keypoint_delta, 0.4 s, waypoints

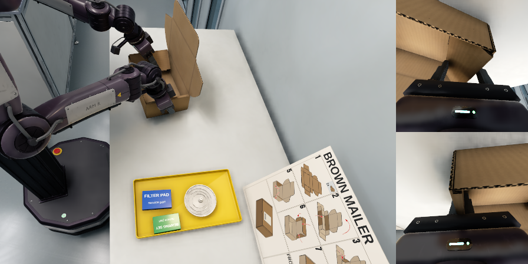R 11 717 563, 37 92 15, -39 0 92, 9. L -82 685 771, 39 91 15, -58 11 81, 65. Base. Camera 1589, 13 83 54, 99 -16 0

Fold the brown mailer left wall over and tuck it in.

R497509499502498506505498497 L499524512512491506478510496 B500500500
